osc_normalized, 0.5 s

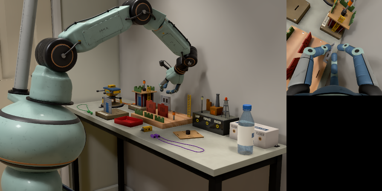R 596 197 821, 0 72 -69, 100 1 1, 20, tips 0 -18 147, 15 9 147, -15 9 146. Camera -487 -1235 1121, 54 82 -18, 83 -55 -1

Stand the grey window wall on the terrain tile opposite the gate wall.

[0.028, -0.018, -0.059, 0.000, 0.005, 0.005, 0.72, 0.000, 0.000, 0.000, 0.000, 0.000, 0.000, 0.000, 0.000, 0.000]
